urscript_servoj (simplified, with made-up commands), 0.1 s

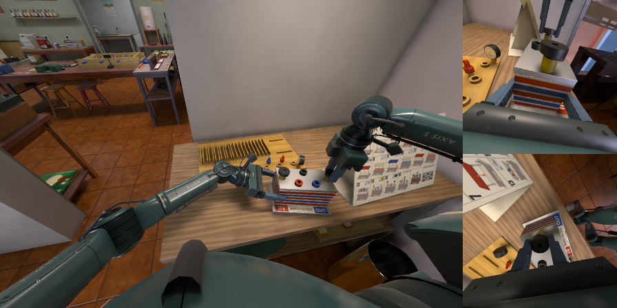R joints 71 85 -71 118 -91 91 147, 357 -394 139, 0 0 -100, -91 42 1, 33. L joints 52 -3 -76 61 -59 45 -81, 397 -251 60, -26 -92 -29, -96 27 0, 88. Torso joints 424. Base. Camera 111 -18 509, 73 -16 -67, -21 -98 0
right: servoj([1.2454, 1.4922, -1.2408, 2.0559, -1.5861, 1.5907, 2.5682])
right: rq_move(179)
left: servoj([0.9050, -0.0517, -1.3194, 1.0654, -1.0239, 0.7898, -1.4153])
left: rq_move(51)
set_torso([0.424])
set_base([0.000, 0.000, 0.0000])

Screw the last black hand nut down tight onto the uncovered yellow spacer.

right: servoj([1.3453, 1.5005, -1.3435, 2.0645, -1.5855, 1.5768, 2.8763])
right: rq_move(202)
left: servoj([0.9046, -0.0520, -1.3169, 1.0656, -1.0234, 0.7922, -1.4166])
left: rq_move(70)
